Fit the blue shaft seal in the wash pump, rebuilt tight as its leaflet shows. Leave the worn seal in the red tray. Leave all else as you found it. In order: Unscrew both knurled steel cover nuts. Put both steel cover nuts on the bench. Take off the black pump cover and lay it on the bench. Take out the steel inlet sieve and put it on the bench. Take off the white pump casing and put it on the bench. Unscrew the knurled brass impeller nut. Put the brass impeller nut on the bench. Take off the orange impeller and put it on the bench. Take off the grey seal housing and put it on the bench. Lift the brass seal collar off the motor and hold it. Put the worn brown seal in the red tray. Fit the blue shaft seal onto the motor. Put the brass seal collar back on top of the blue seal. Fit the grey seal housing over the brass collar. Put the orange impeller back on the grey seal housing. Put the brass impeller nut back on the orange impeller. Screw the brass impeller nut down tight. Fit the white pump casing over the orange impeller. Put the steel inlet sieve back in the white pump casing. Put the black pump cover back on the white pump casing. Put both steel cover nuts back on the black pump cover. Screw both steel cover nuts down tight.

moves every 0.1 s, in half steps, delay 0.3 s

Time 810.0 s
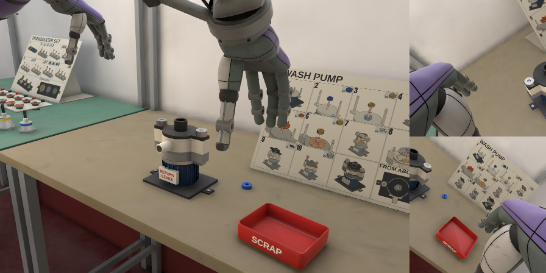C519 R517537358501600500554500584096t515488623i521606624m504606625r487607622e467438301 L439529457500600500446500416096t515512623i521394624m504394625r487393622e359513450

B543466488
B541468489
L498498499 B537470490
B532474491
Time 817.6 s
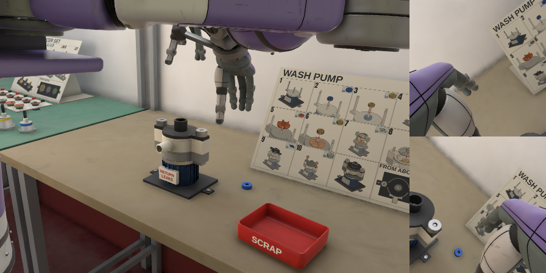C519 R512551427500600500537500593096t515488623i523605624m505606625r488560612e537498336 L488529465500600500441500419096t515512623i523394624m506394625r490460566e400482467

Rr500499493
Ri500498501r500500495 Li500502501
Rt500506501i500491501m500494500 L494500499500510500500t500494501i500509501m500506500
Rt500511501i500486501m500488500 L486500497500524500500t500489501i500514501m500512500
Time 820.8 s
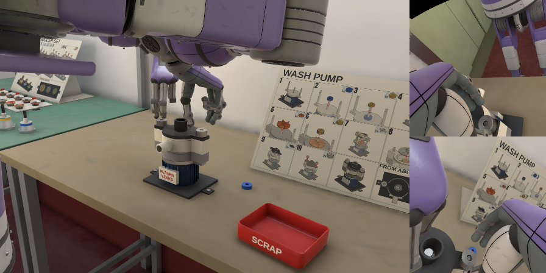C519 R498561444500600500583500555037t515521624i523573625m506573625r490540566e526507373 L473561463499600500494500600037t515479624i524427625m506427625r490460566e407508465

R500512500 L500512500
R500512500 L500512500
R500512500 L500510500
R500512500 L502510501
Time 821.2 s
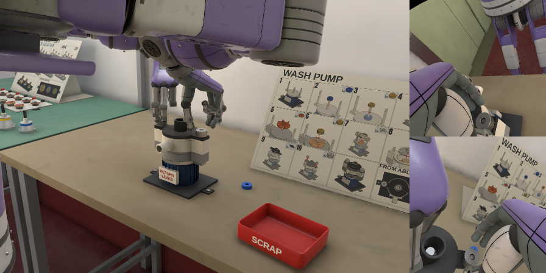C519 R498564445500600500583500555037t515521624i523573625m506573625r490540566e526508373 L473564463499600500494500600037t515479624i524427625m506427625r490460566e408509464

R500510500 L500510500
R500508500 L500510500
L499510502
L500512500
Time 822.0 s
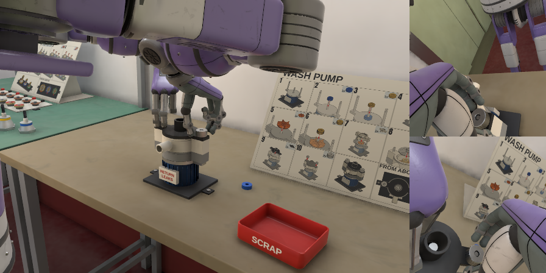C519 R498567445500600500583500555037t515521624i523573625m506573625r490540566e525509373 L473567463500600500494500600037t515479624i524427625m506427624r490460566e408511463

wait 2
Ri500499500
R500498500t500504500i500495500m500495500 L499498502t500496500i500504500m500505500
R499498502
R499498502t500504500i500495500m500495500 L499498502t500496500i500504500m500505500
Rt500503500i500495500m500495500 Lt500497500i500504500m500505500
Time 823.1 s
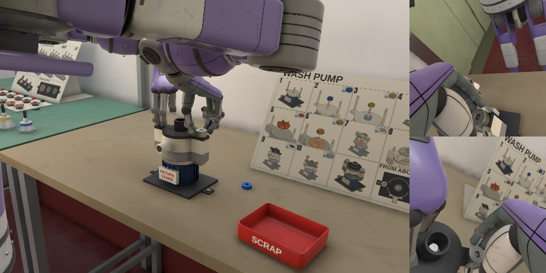C519 R498566445500600500583500555025t515526624i523565625m506566625r490540566e525509373 L473567463499600500494500600026t515474624i524433625m507434625r490460566e408511464

R498500499500498500500t500505500i500499500 Lt500496500i500499500
R500500500500498500500t500502499i500498499m500498499 L500500500500498500500i500499500
R500500500500494500500t501510497i499493498m500493498r500500499 L500500500500494500500t500497499i500504499m500503499
R500500500500490500500t502519494i498488496m500490496r500500497 L500500500500490500500t501488496i499510497m500508497r500500498
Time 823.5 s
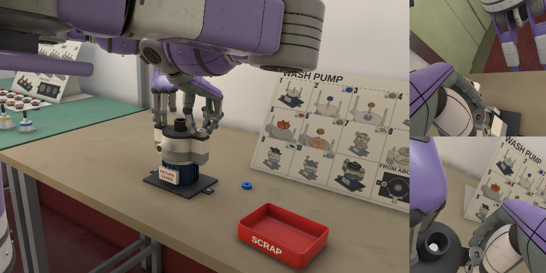C519 R498566445500600500582500557020t515529625i524562626m506566626r490540566e526509373 L473567463500600500492500600022t515471624i524436626m506433626r490460566e407511464

R500500500500482500500 L501500498500484500500t501484495i498511497m500510497r500500497
R500500500500474500500r500500497 L500500500500474500500t501484495m500508497r500500497
R500500500500460500500t501518494r500500497 L500498500498460499500r500500497
R500500500500448500500 L500498500500446500500t502483495m500508497r500500497
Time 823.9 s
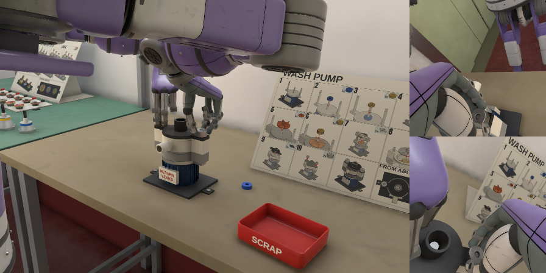C519 R498567445500600500579500561017t515531624i524560626m507564625r490540564e527509371 L473567463500600500487500599018t516469624i524437625m506435625r490460565e405511464

R500500500500426500500r500500497e526478446 L502500501500426500500r500500497e425500515
R500500500499408502500t501520493i498489496m499491497 L502500501500410500500t503481493i499511496m499510496r500500497
R500500500499400502500t501519494m499492497r500501497 L501500503501404498500t503478492i498512496m499511495r500499497
R500500500501402503500t501523492i498488496m499490496e513460468 L501500503499404497500t503477491e424484508
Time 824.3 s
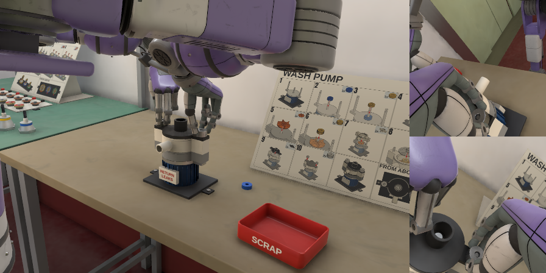C519 R498567445501600500555500583016t516531624i524560625m507564625r490540560e531506363 L473567463499600500455499589017t514469624i524438625m506435625r490460561e394512467

R502500501502412501500t501525490i498487495m500489495r500501498 L500498504499412497500r500499498
R503500502502422501500r500501499 L500498504501422498500t503478492r500499498
R503500504500428500500m500489496r500501499 L500500504500430500500e475498500
R502498505500428500500t501525491r500501499e494524515 L500500504500428500500
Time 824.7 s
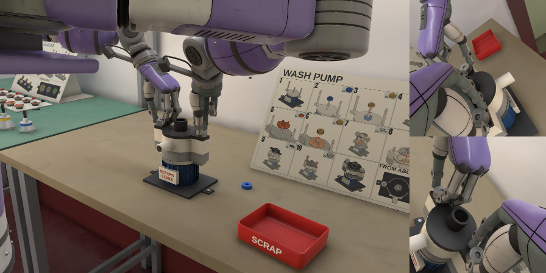C519 R498567444500600499488501599016t515531624i523560625m505564625r490541557e534499356 L473567463499600500409499541017t515468624i524438625m506435625r490459558e378509469

R502498505500426500500e488552521 L500500504500426500500
R502500505499420502500 L499500506502422501500
R502500505499410502500 L499500506502410501500
R500500504500402500500 L499500506502402501500
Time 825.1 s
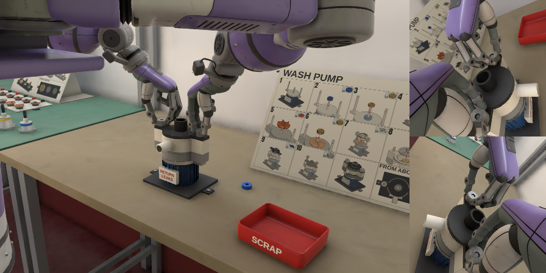C519 R498566444501600500434500575016t517530624i524560625m506563625r490543556e533503358 L473567462500600499402500483017t515468624i524437625m506435625r490458556e375510469

R500500504500398500500 L498500508502398501500
R497500505499394502500t497525490i498486495m500491496e443498599 L498500508502404501500
R497500505497394501500 L496500507502420501500
R495500504498404499500e430484592 L494500506502444501500
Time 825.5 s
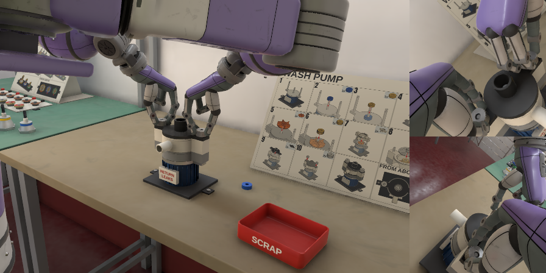C519 R498566444500600501401500516015t518531624i524560625m506563625r490543556e526509372 L473567462501600499434500425017t516468624i524437625m506435625r490458556e384516467

R494498506498422499500 L494500506501472503500
R493498505498444499500
R494500503498470499500 L494500506501498503500
hold
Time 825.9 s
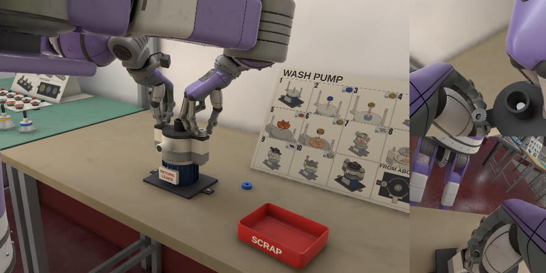C519 R499566444499600500411499455015t517532624i525560625m507564625r490543556e513506389 L474566463501600500470500405017t517468624i524437625m506436625r490458556e394519465

Rt497523491m499489495 Lt500478491i498513495m500510496r500499500
hold
R499500502500500500500 L499500502500500500500
hold
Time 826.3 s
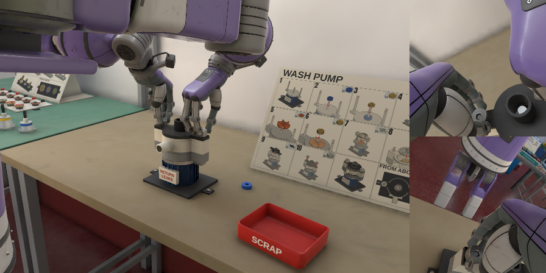C519 R499566444499600500420499439015t517532624i525560625m506564625r490543556e510506392 L474566463501600500472500404017t517468624i524438625m506436625r490457556e394519465

R496500503
hold
Rt499516495i497490497m500491497 L496500503t500484495i498509498m500507498
R494500503498504499500t500505499i499497499m500497499 L495500504499506502500t500495499i500502500m500502500
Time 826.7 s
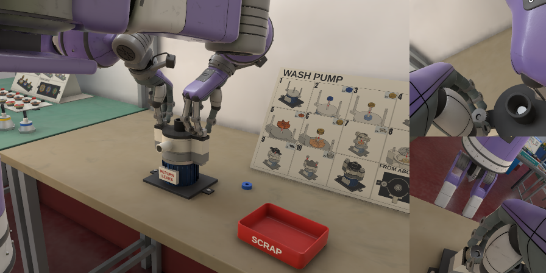C519 R499566444499600500420500439015t515532624i525560625m506565625r490543556e511506392 L474567463501600500472500404017t516469624i524438625m506436625r490457556e395520465

R491500504498510499500t500499500i500501500m500501500 L494500506499512502500t500501500i500499500m500499500
R491500504498520499500t500499500m500501500 L494500506499522502500t500501500
R494500503500536500500t499499500i500502500m500502500 L495500504499536502500t499501499i500498499m500498499
R496500503500568500500t499499500i500502500m500503500 L497500501499568502500t498501500i500498500m500497500
R498500499500596500500t499495499i499507499m500506500r500499502e565504420 L498502499500596500500t498503500i500495500m500496500r500501502e423470514
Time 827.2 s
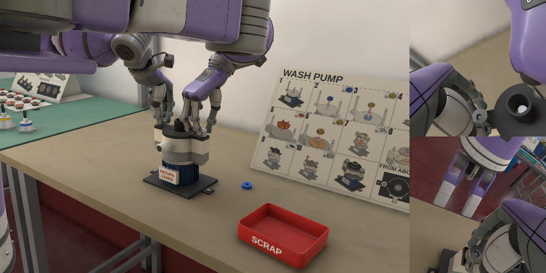C519 R498566445500600500418500443019t516530624i525562626m506566625r490543556e512506391 L473566463501600500467500406021t518472624i524437626m507436625r490457556e392519465

R499500497499606502500t499495499i499507499m500504500r500499505 L499500497500608500500r500501505
R500498496499606502500t500495500i499505500m500501500r500497506 L499500497500610500500t499503500i499497500m500498500r500501505
R500500496501598503500t500498500i499501500r500498506e550494411 L500500500498602499500r500501505e466460508
R500498500501590503500t500500501r500499505 L501498503497592496500r500501505
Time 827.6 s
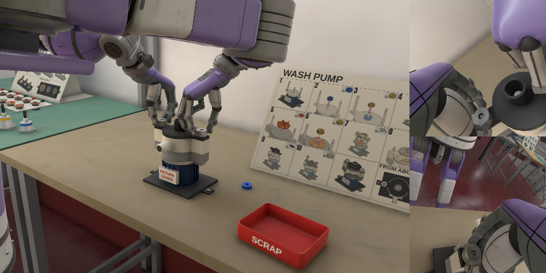C519 R498566445501600500400501493029t515525624i525568625m506570625r490542557e523507376 L473567463499600500424500435027t516474624i524432625m507432625r490457557e379514468

R499500502502584501500t500501500e528470442 L501498503499584497500r500501504
R499502502500578500500r500501502 L501500503498578499500
R500500500502574501500e515458469 L502498501498574499500
R501500498501572503500r500500501e510468478 L503498499498572499500
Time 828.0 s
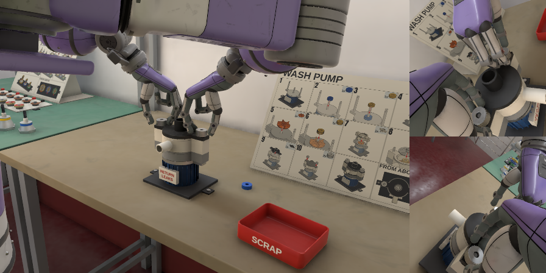C519 R498566445500600500419500558032t515523624i524570625m507569625r490540564e532504361 L473567463499600500400499499031t516476624i523431625m507431625r490459564e376508469

R499498497499570502500e506500481 L503498499499572497500
R498500499500572500500e502530485 L502500501498572499500
R500502500500574500500 L502502501500574500500
R502500501500586500500 L503500499502586501500
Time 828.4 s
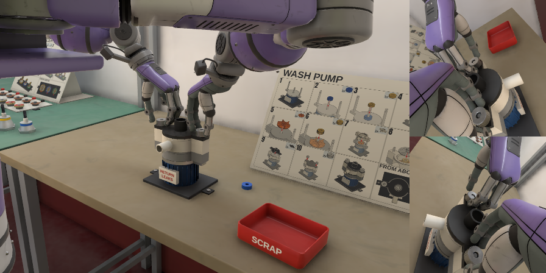C519 R498566444500600500460500592032t515524624i524570625m506570625r490540566e534499355 L473566463499600500414499551031t516476624i523431625m507431625r490459565e383510469

R502498501501598498500 L501500498502596501500
R501498503501606498500 L500500500500604500500e610486472
R501500503501608498500 L502500501500608500500
R502500501501594498500 L502498501502592501500
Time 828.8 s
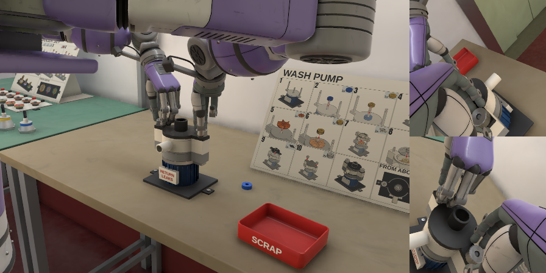C519 R498566444500600500526501597032t515523624i524570625m506570625r490540566e533506357 L473566463500600500465500594031t516476624i523431625m507431625r490459565e399511466

R501502498498570499500 L500500500503568502500e569484470
R500500500498540499500 L499500502503538502500
hold
L499502502502502501500
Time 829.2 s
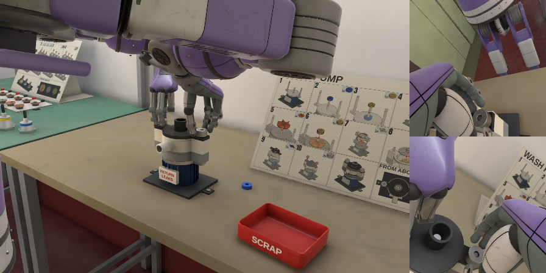C519 R498566445500600501576499564032t515523624i524570625m506570625r490540566e526511370 L473566463501600499524501597031t516476624i523431625m507431625r490459565e418508459

hold
Rt500501500i500498500m500498500 Lt499499500i500502500m500501500
Rt500504500i500496500m500495500 Lt499496500i500504500m500504500
Ri500496500m500495500 Li500505500
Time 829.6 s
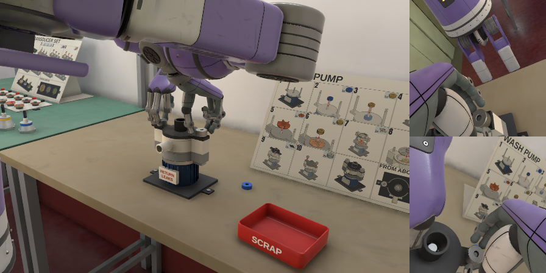C519 R498566445500600501583500555032t515524624i524570625m506570625r490540566e525512372 L473566463500600500535500594031t516476624i523431625m507431625r490459565e420507458

R500500500500498500500t500504500i500496500m500495500 L500500500500498500500t500496500i500505500m500504500
Rt500503500i500496500m500495500 Lt500496500i500505500m500504500
R498500499500494500500t500503500i500496500m500500499 L500500500500494500500t500501500i500505500m500504500
R498500499500490500500t500499500i500495500m500501499 L500500500500490500500t501500500i500501500m500499500
R500500500500480500500t499500500i500499500m500498499 L500500500500480500500t501494499i500502499m500501499
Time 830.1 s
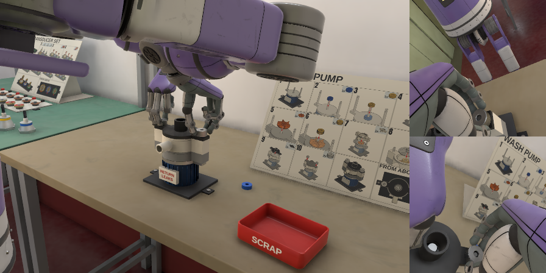C519 R498566445500600500583500556022t515528624i524565625m506565626r490540566e525512372 L473566463500600500534500594022t515473624i523436625m506435625r490459565e420507458

R500500500500466500500t500505499i499498499m500495499r500500499e518486476 L500500500500466500500t501488497i499504498m500504498r500500497
R498500499500438500500t501510497i499496498m500493498r500500497 L500500500500438500500
R499500497500408500500t501508498m500495499 L500500500500408500500i499504499r500500497e406508537
R501500498500394500500t500509498m500495499r500500497 L500500500501396498500i499505499m499505499r500500497
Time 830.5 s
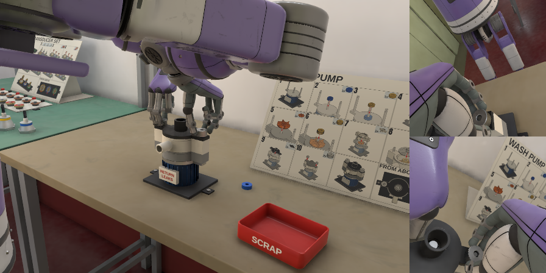C519 R498566445500600500576500564021t515528624i524563626m506565625r490540566e527510369 L473566463500600500524500597020t515472624i524438625m507436625r490459565e416508460

R500500500499394502500t499510498i499495499m499494498r500500497e523466446 L500500500501394498500t501489497i499506498m499506498
R500500500499404502500t499511497i499494498m499493497r500500497e515458469 L500500500498404499500t501487497i499507498m499507498r500500497
R500500500501420503500t499512496r500500497 L501500503498418499500
R502500501501424503500r500501497 L501500503499424497500r500499497e434482507
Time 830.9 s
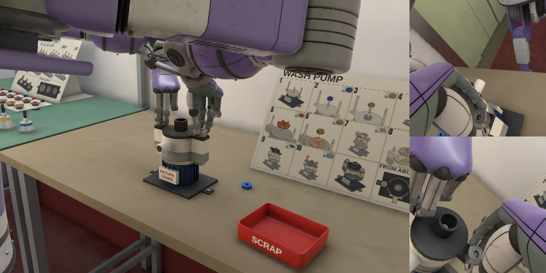C519 R498566444501600499511501599018t516530624i524562625m506563625r490540562e533505356 L473566463499600501451499587018t515470624i524438625m506436625r490459560e395510467

R502500501502428501500r500501497 L499500502501426498500
R502500501500428500500 L499500502500426500500
R502500501500426500500e491514529 L501502503500426500500r500499499
R501498503500424500500i499495499r500501499 L499502502500426500500e477492501
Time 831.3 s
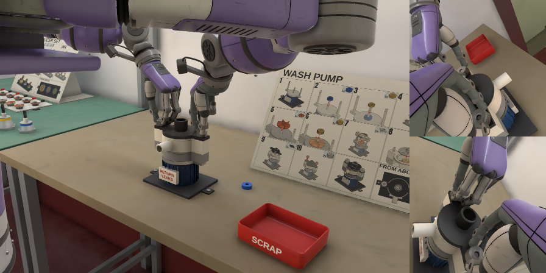C519 R498566444500600500463500593017t516530624i523562625m506563625r490541558e534500355 L473566463500600500415500553018t515470624i524438625m506436625r490459558e381507469

R501498503500422500500 L499500502500424500500
R499500502500418500500 L499502502500420500500
R499500502500412500500 L498502503500412500500
R499500502498400499500t497512497r500501499e451506592 L498500503500400500500
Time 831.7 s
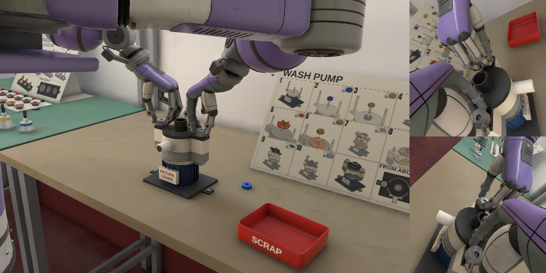C519 R498566444500600500416500554017t517530624i523562625m506563625r490542556e531504363 L473566463499600500400499494018t514470624i524438625m506436625r490457556e376505469

R499500502498392499500 L498500503500392500500
R498500503498392499500 L498500503502392501500
R496498503498410499500 L498500503502408501500e575520489
R496498503499432497500 L498500503502432501500
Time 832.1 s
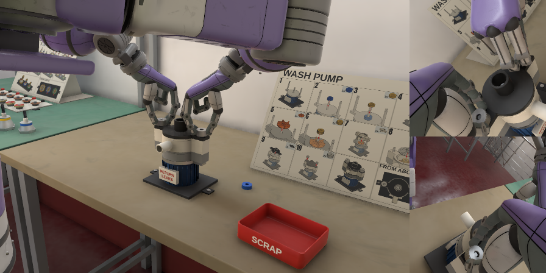C519 R498566444499600501400499497017t516530624i523562625m506563625r490543556e522506380 L473566463500600499421499439018t515470624i524438625m506436625r490457556e383510469

R496500503499460497500 L497500501502462501500
Lt500489497r499499499
Lt500488496
R496500500498498499500 L496500503499500502500
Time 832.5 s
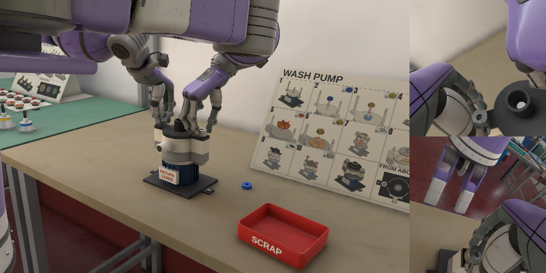C519 R498566444499600501418499442018t516530624i523562625m506563625r490543555e511506391 L474566463501600500468500405018t515470624i524438625m506437625r490457556e395514466

Rt496512496
hold
R497500501500500500500 L497500501500500500500
hold
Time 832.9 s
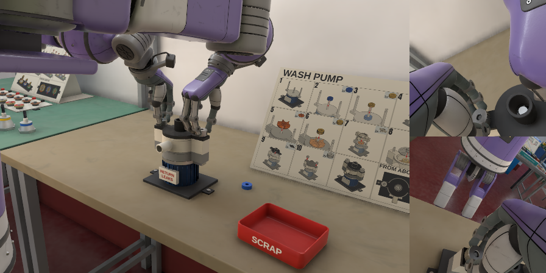C519 R499566444499600500421499439017t516530624i523562625m506563625r490543555e511506392 L474566463500600500472500404018t515470624i524438625m506437625r489456555e395514466

hold
hold
R496500503499504497500t497511497i500496499 L497500501500506500500t500489497
R496500503499510497500t499505499i500498500m500497499 L496500503499512502500t500495499i499503499m500503499
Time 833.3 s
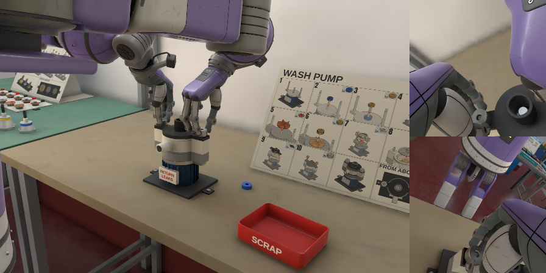C519 R499566444499600500420499439017t515530624i523562625m506563625r490543555e511506392 L474566463500600501472501404018t515470624i524438625m506437625r489456555e395514466

R495500502498518499500t500499500i499500500m500501500 L496500503499520502500t500501500i500499500m500499500
R496500503498532499500t500499500i499501500 L497500501497534501500i500499500
R497500501498564499500t500499500i500502500m500502500 L497500501498566499500t499501500i500498500m500498500
R500500500498594499500t500499500i500502500m500502500e566504418 L497500501500596500500t499502500i500498500m500497500e421474513
R501500498500606500500t500497500i500503500m500504500 L498500499500608500500t499503500i500497500m500496500
